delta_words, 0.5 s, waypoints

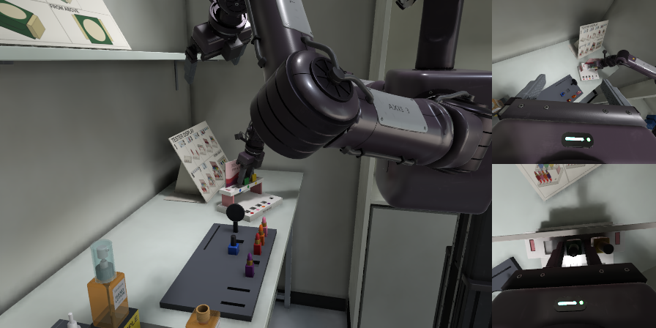R -9 447 1280, -27 94 21, 62 0 79, 38. L -72 15 774, -27 62 74, 78 -31 55, 110. Base. Camera 559, 0 29 96, 100 0 0

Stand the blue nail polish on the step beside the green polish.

R up 49 near 2 tipaway 0 L right 0 tipaway 0 B500500500
